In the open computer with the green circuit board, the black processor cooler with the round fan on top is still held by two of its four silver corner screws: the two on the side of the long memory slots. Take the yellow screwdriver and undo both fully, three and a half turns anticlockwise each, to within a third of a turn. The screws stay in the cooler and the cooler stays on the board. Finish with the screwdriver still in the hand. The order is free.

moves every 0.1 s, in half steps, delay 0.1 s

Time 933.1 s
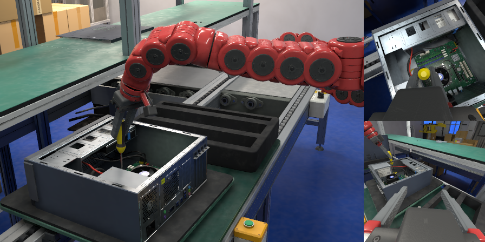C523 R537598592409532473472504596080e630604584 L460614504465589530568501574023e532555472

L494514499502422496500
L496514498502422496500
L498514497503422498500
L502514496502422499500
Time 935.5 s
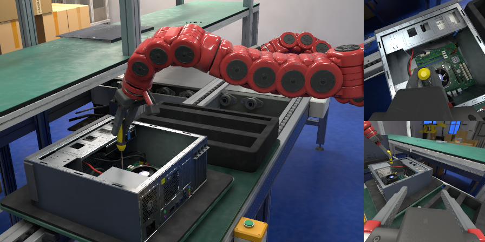C523 R536599592409532473472504596080e630604584 L461612504467587537578503562023e532557467

hold
L504496499
hold
hold
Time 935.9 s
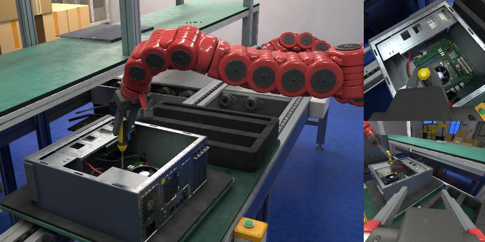C523 R536599592409532473472504596080e630604584 L461612504469586540583504556023e531557465

L503500500
L503504500502502499500
L503508500
L502510499
L502510499500500500500
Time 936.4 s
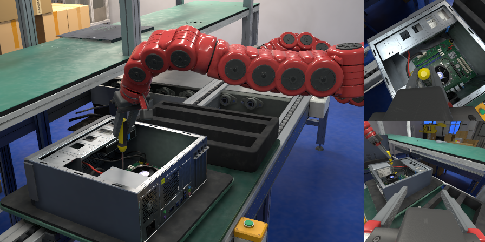C523 R536599592409532473472504596080e630604584 L461614504470586541583503555023e531556465

L502514499500498500500
L499514498499486498500
L496514501499472496500
L491516501500452493500
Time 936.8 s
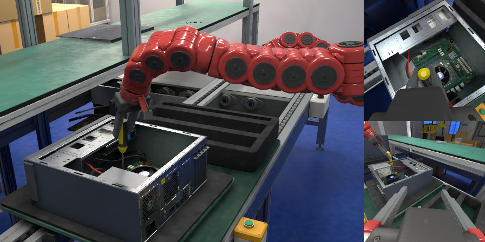C523 R537598592409532473472504596080e630604584 L461614504469586540582503558023e531557466

L488514501500436493500
L490514500500426493500
L492514499501420494500
L493514498502418496500
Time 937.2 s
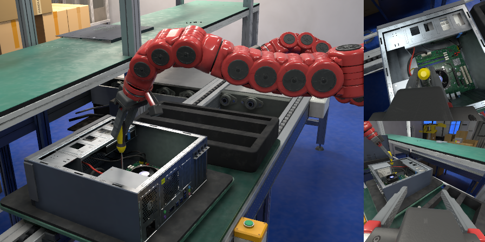C523 R537598592409532473472504596080e630604584 L459614504461588527558501581023e535560475

L496514495502418496500
L499514496503418500500
L502514493503418500500
L507514492505418504500
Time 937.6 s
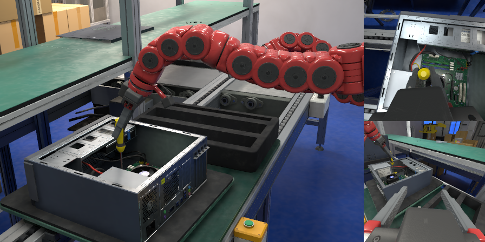C523 R537598592409532473472504596080e630604584 L459614504453588508518500598023e539559487

L510516490505420504500
L513514491506430505500
L511514492505444504500
L510508493504466502500
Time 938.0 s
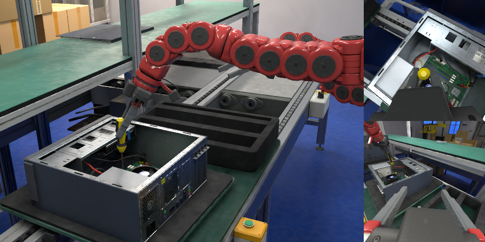C523 R537598592409532473472504596080e630604584 L460614503450586490476498597023e541555496

L506502495503482500500
L505494496501494502500
L505488496501500502500
L500486497500518500500
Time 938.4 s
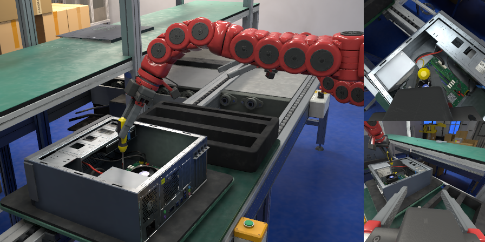C523 R536599592409532473472504596080e630604584 L460614503451586485466497594023e542555498

L496486501497540500500
L491492501496570495500
L488496507495596494500
L492500503496614495500
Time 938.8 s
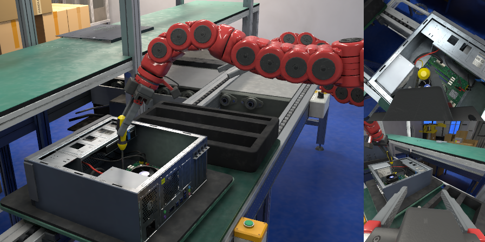C523 R537599592409532473472504596080e630604584 L460612504450586495488498599023e541560491

L498498507499622498500
L508496501500624503500
L516494501500622507500
L518494497503606510500
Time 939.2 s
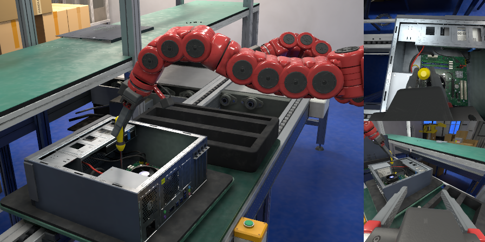C523 R536599592409532473472504596080e630604584 L459613504458587525551500586023e535561474

L518494497503584510500
L515496497503554508500
hold
L506496498
